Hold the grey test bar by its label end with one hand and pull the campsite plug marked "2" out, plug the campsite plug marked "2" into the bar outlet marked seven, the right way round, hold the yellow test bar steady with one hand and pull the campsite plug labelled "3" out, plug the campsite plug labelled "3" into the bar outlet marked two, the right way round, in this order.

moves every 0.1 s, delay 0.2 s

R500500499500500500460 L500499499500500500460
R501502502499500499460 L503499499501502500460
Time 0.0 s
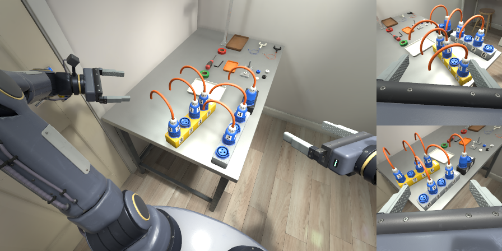C551 R572589316471544585595504531110e577548190 L444603376586534537533517407110e424543295

R502506507497501498460 L506500498502504501460
R504515516494502497500 L513501497503509502500
R506524525491502495460 L521500495505514503500
R508532532489501494460 L527501495507518504468
R508536537487499494460 L530501493509522505500
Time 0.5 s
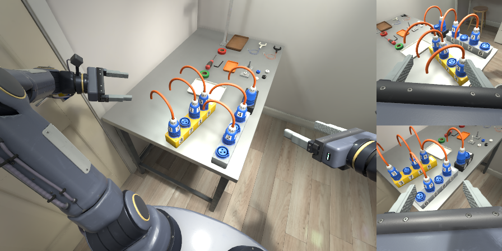C551 R573593320473549583596503529086e577544196 L446603376588535532526520406094e424543296

R507538538486496495460 L532501492509523505500
R507537537486494496460 L531502493508522505500
R506537537487491498472 L531501492509523505500
R506537538488489499500 L530502492509524505500
R505535537491488501500 L529502491509523505500
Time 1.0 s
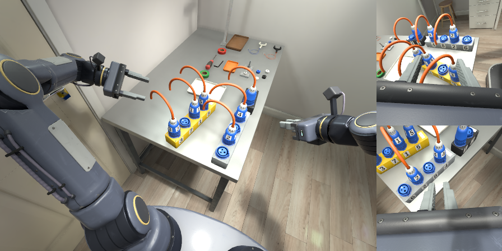C552 R577614341474572565594502535007e581536230 L464604372591541499482536409062e424546303

R504534537495487502500 L529502490509523505500
R504533538500486504500 L528502488509522505500
R504532538505486505500 L527503487509522504500
R503530536509486506500 L527503487510523504500
R503525532512486507500 L525504487510523504500
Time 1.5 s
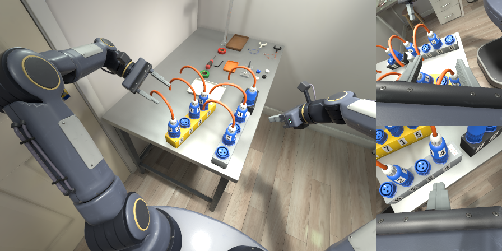C552 R579633362458577548582509557000e588545266 L480606367580552469443547432062e428549311

R502522529513487508500 L524504484510523504500
R502519526514488509500 L524505484509523503500
R501515523513489508500 L523505484509523503500
R501514521512490507500 L522506483509523503500
R501511515510492506500 L522506482510523503500
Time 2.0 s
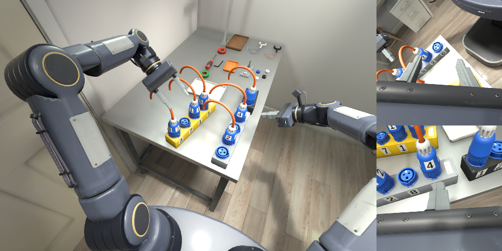C552 R580647379436558550564505577000e602567284 L493609360558564449419551472062e434550317

R501507509507495504500 L522506483510522503500
R500503504 L523507482510523502500
L522507483509523502500
L521508484509523502500
R500499500 L522509484510523502500
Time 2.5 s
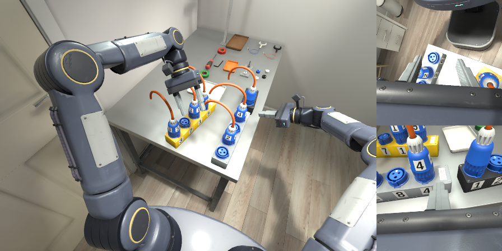C552 R580651385427547549555499583000e608583291 L505613351530576443414548518062e443550320

L524509483510523502500
L523510484509522502500
L523510484509523502500
L524511484509523502500
L525511485509523502500
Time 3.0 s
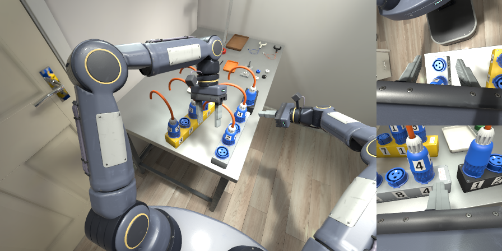C552 R581651385427547549555499583000e608583291 L518618342503586450430537560062e455551323

L525512487510523502500
L526513489510523502500
L526513491509523502500
L527513494509523502500
L528514495509523503500
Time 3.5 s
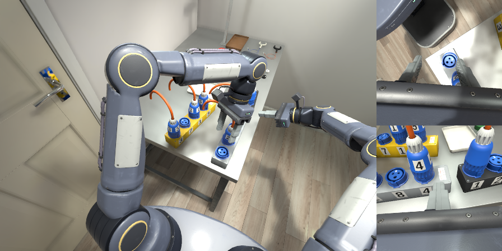C552 R581651385427547549556499583000e607583291 L532625335481593469462522590062e470552324

L527516498509523504500
L524516502509522506500e537516498
L521515508509522507500
R499499499 L518516513509522509500
L512516519508521511500
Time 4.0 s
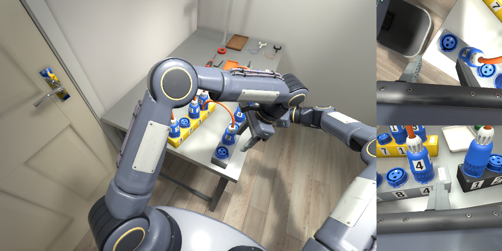C552 R580651385427547549556499583000e607583291 L545632335467594494499506600062e490558322

L507516523507520513500
L501514524505518513500
L496513523504516513500
L494509519503512511500
L496506512502508507500
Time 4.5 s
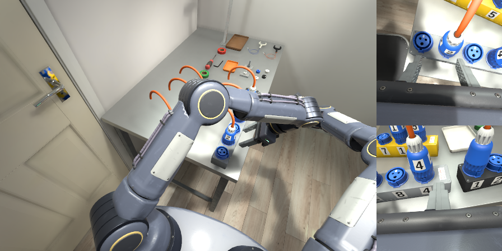C552 R580651385427547549556499583000e607583291 L551642346449583523539498592062e506568320

L498502506502504503500
L498501502
hold
L499499500500500500500
L499499500
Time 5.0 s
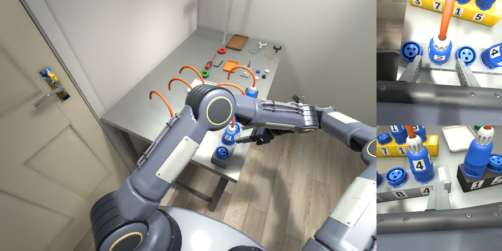C552 R580651385427547549556499583000e607583291 L550644351444577531548500587062e510572319

hold
hold
L498499499
R498498499 L497499499
hold
hold
